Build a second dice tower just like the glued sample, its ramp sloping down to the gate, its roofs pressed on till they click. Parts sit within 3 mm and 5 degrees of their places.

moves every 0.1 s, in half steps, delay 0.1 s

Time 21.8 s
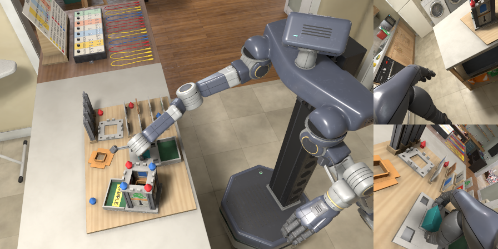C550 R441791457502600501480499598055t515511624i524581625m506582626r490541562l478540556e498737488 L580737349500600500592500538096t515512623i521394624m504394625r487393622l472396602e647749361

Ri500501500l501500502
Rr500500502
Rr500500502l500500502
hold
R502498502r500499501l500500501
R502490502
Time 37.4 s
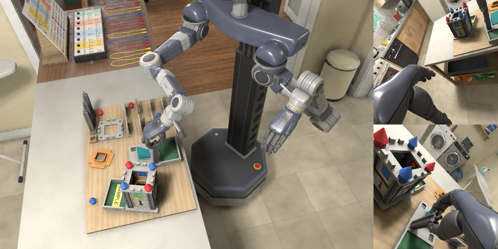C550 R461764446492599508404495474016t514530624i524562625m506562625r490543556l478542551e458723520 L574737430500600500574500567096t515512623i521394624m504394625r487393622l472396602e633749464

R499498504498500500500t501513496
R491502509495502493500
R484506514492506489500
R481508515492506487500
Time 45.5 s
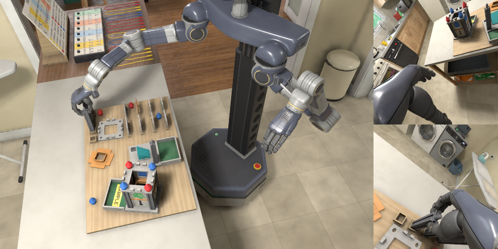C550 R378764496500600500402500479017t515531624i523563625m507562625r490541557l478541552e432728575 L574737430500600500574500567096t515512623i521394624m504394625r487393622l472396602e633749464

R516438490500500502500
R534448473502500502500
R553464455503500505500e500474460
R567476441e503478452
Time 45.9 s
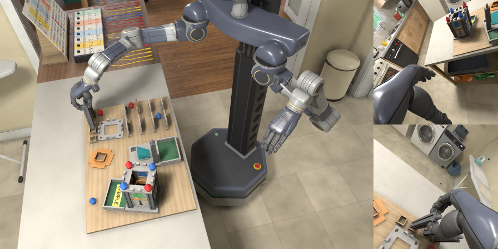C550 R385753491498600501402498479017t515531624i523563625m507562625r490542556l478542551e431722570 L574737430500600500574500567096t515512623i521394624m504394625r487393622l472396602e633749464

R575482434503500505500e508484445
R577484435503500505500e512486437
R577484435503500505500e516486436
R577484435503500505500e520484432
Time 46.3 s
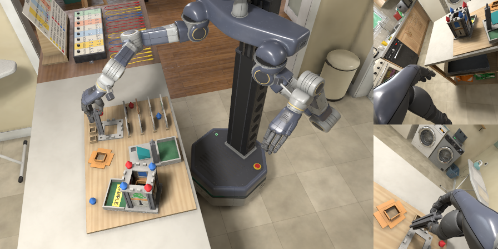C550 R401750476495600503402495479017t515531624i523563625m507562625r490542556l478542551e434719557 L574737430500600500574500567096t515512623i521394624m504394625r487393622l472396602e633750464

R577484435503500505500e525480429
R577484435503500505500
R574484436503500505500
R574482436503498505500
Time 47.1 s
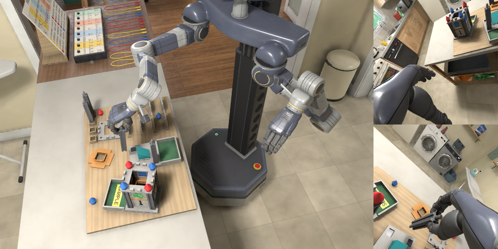C550 R435743446487599508403489478017t515531624i523563625m507562625r490542556l478542551e452712525 L574737430500600500574500567096t515512623i521394624m504394625r487393622l472396602e633749464

R541514468
R530542478500500502500
R516556486
R507554495
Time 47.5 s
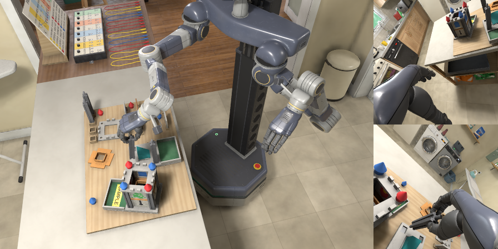C550 R440751441486599509403488478017t515531624i523563625m507562625r490542556l478542551e458715519 L574737430500600500574500567096t515512623i521394624m504394625r487393622l472396602e633749464

R504542501
R502526502
R501512504
R501504504
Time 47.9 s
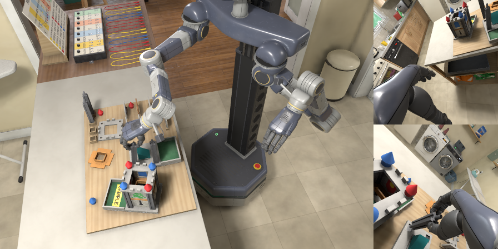C550 R440758440486599508403488478017t515531624i523563625m507562625r490542556l478542551e458719519 L574737430500600500574500567096t515512623i521394624m504394625r487393622l472396602e633749464

hold
hold
R499498504502498500500
R497498504504496499500
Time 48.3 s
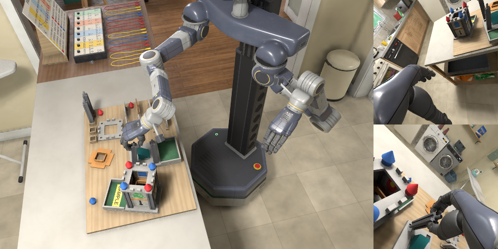C550 R440758441486599510403488477017t515531624i523563625m507562625r490542556l478542551e458719519 L574737430500600500574500567096t515512623i521394624m504394625r487393622l472396602e633749464

R497500504504494499500
R499502504502494498500
R499510504500496500500
R499518504500498500500
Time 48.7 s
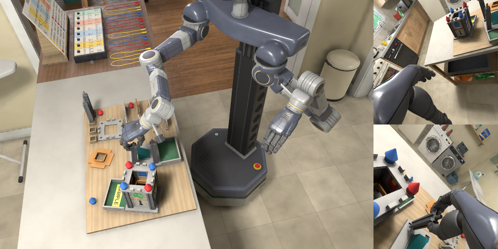C550 R440759441486599511404490474017t515531624i523563625m507562625r490542556l478542551e458719520 L574737430500600500574500567096t515512623i521394624m504394625r487393622l472396602e633749464

R499516504
R499510504
R499506504
R499504504
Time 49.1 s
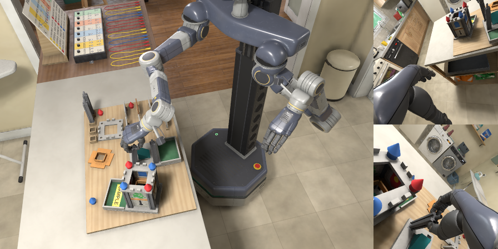C550 R440763441487599511404490473017t515531624i523563625m507562625r490542556l478542551e458721520 L574737430500600500574500567096t515512623i521394624m504394625r487393622l472396602e633749464

R502502502
R506502501
R508500499
R504500501
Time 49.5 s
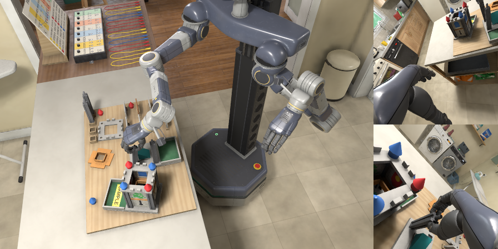C550 R441763440487599511404490474017t515531624i523563625m507562625r490542556l478542551e458721520 L574737430500600500574500567096t515512623i521394624m504394625r487393622l472396602e633749464

R495500505497500493500
R486502512494500489500
hold
hold
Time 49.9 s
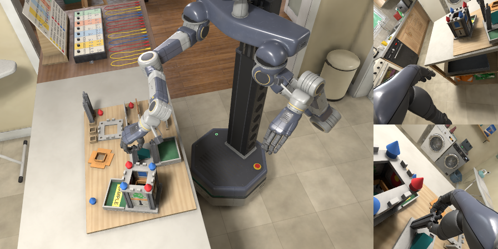C550 R439764441491599508404494474017t515531624i523563625m507562625r490542556l478542551e456722522 L574737430500600500574500567096t515512623i521394624m504394625r487393622l472396602e633749464

hold
hold
R491500509495500493500t501513496m499494498r500501500e486500514
R481504515490500486500e472502528
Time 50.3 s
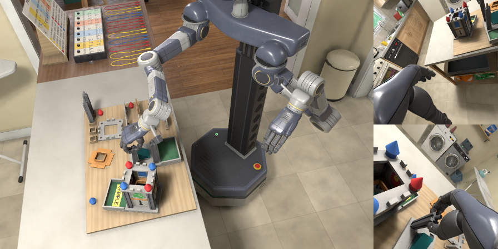C550 R439764441493600507404495474017t516531624i523563625m507562625r490542556l478542551e454722523 L575737430500600500574500567096t515512623i521394624m504394625r487393622l472396602e633749464

R479506517490500484500
R484508514494500489500
R493504509497500493500
R499502504t501509497i500496499m500495498
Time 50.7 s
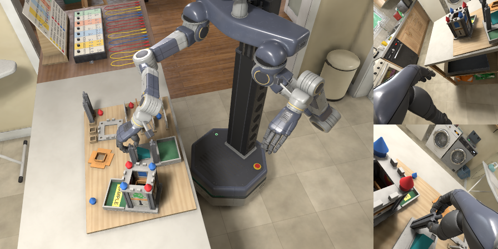C550 R435766444502600502403502474017t516531624i523563625m506562626r490543556l478542551e450724528 L574737430500600500574500567096t515512623i521394624m504394625r487393622l472396602e633749464

Rt500503499i500499499m500498499
Rt500499500i500501500m500501500
Rt500498500i500502500m500502500
Rt500497500i500503500m500503500
Rt500496500i500504500m500504500
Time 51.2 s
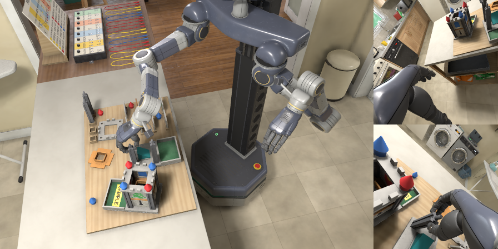C550 R435766444502600502403502474022t515528624i524565625m506565625r490543556l478542551e450724528 L574737430500600500574500567096t515512623i521394624m504394625r487393622l472396602e633749464

Rt500494500i500505500m500507500r500498504l500498504
Rr500499504l500499503
Rr500498507l501498506
Ri500501501l500500503
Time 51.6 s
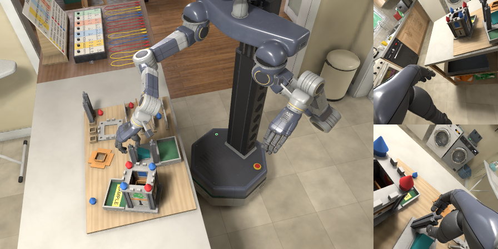C550 R435766444502600502403502474033t515523624i524570625m506571626r490541561l478540555e450724528 L574737430500600500574500567096t515512623i521394624m504394625r487393622l472396602e633749464

Rr500500503l500500503
Rr500500502l500500502
Rr500500502
Rr500500502
Rl501500501
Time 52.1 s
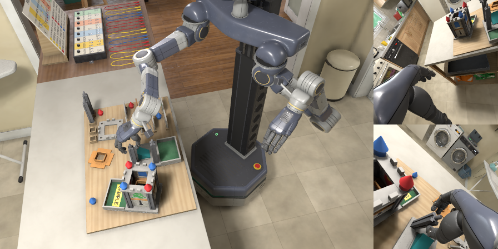C550 R435766444502600502403502474034t515522624i524571626m506571626r490540566l478540559e450724528 L574737430500600500574500567096t515512623i521394624m504394625r487393622l472396602e633749464

R499496504
R499486504
R502472502l500499501
R501450504
R497436508
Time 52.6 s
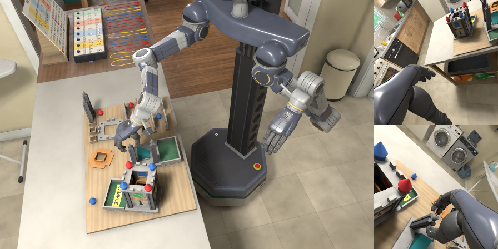C550 R435760444502600502403502474034t515522624i524571626m506571626r490540566l479539560e450721528 L574737430500600500574500567096t515512623i521394624m504394625r487393622l472396602e633749464

R483444522
R465460541
R446480561e460496553
R434496573498502502500e453504568
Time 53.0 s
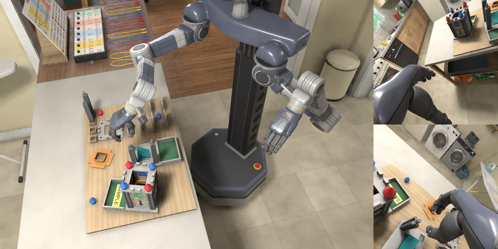C550 R426751453502600501403502474034t515522624i524571626m506571626r490540566l479539560e444718534 L574737430500600500574500567096t515512623i521394624m504394625r487393622l472396602e633749464

R430502578e457512572
R431502581e463512571
R431500581e467506574
R432500579500502500500
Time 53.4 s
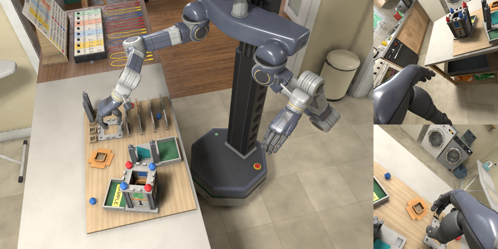C550 R413752468501600501403501475034t515522624i524571626m506571626r490540566l479539560e435720551 L574737430500600500574500567096t515512623i521394624m504394625r487393622l472396602e633750464

R432500579
R432500579500502500500
R429502580e488506567
R429502580e492504568
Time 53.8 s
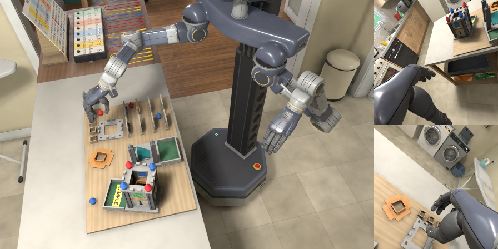C550 R397752485501600501403501476034t515522624i524571626m506571626r490540566l479539560e431723567 L574737430500600500574500567096t515512623i521394624m504394625r487393622l472396602e633749463

R432502579500502502500e496508564
R434502577e499510559
R436502573e500506551
R442504566e502506541
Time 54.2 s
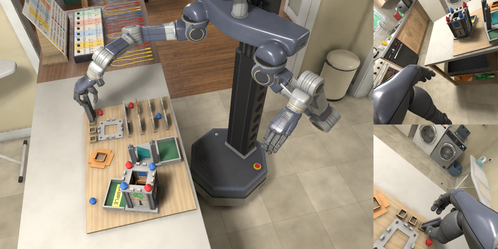C550 R382753502500600501403500477034t515522624i524571626m506571626r490540566l479539560e431724580 L574737430500600500574500567096t515512623i521394624m504394625r487393622l472396602e633750464

R456512552e503512531
R470522536500502502500e503512521
R485522520
R495516509
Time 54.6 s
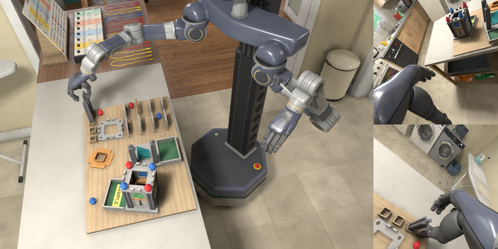C550 R375757510500600500403500478034t515522624i524571626m506571626r490540566l479539560e432726586 L574737430500600500574500567096t515512623i521394624m504394625r487393622l472396602e633749464

hold
R502502500
hold
hold
R502510502
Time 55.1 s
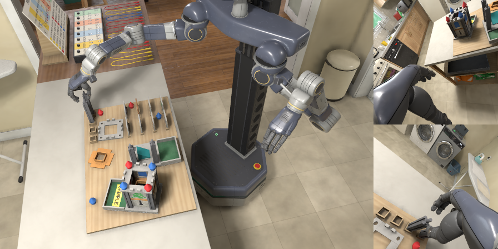C550 R375758510499600501403500478034t515522624i524571626m506571626r490540566l479539560e432727586 L574737430500600500574500567096t515512623i521394624m504394625r487393622l472396602e633749464

R502524502498500498500
R502536502
R502540500
R502532500500502500500
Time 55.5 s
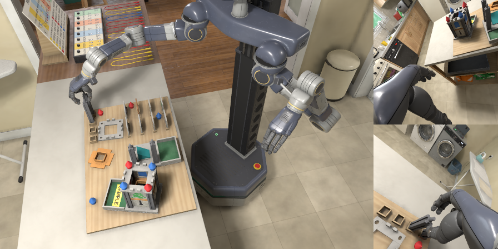C550 R375764510501600500403501478034t515522624i524571626m506571626r490540566l479539560e433731586 L574737430500600500574500567096t515512623i521394624m504394625r487393622l472396602e633749464

R502520502
R502508502
hold
hold
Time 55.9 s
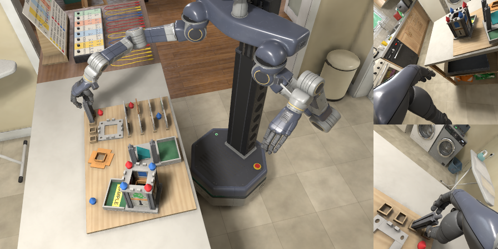C550 R375768510501600500402501479034t515522624i524571626m506571626r490540566l479539560e433733586 L574737430500600500574500567096t515512623i521394624m504394625r487393622l472396602e633749464

Rt500505500i500493500m500495500
hold
Ri500493500m500494500
Rt500504500i500493500m500494500
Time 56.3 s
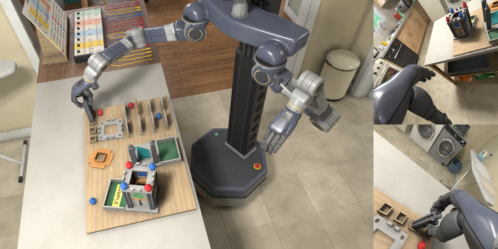C550 R375768510501600500402501479023t516527624i524564626m506566626r490540566l479539560e433733586 L574737430500600500574500567096t515512623i521394624m504394625r487393622l472396602e633749464

Rt499504500i500493500m500494500
Rt499499500i500497499m500494500
Rt500499500m500494500
Rt501507499i499495499m500499499l500500499
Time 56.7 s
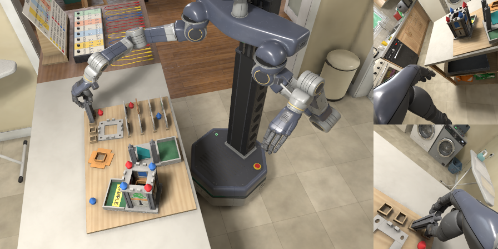C550 R375768510501600500402501479019t515525625i524560626m506560626r490540566l479539560e433733586 L574737430500600500574500567096t515512623i521394624m504394625r487393622l472396602e633749464

Rt501514497i499494499m500499498r500500497l501500498
Rt501517495i499491497m500497497l501500497
Rt501515496m500495498r500500497
Ri498490497r500500497l501500497
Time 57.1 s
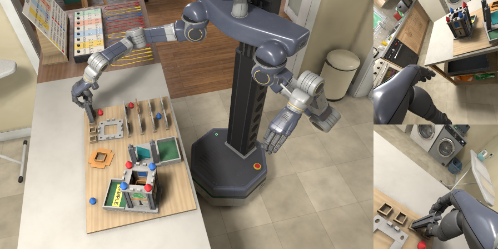C550 R375768510501600500402501479016t514529624i525559626m507561625r490540563l479539557e433733586 L574737430500600500574500567096t515512623i521394624m504394625r487393622l472396602e633749464

Rt503513496r500500497
Rr500500497l501501498
Ri498491497r500500497l500500498
R502492502
